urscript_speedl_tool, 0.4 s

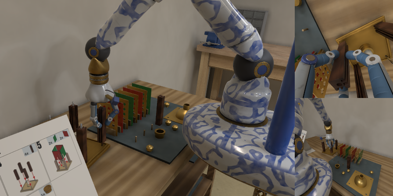R -130 432 788, 3 100 4, -98 3 -18, 19, tips 0 -19 146, 12 6 145, -17 9 145. Base. Camera 542, 2 39 92, 100 -6 0

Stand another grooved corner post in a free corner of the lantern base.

speedl(in_tool([0.001, 0.002, 0.019, 0.00, 0.00, 0.00]), a=5)
rq_move(249)
set_thumb([0.000, 0.000, 0.000])
set_index([0.000, 0.000, 0.000])
set_middle([0.002, -0.001, 0.000])
set_base([0.000, 0.000, 0.000])
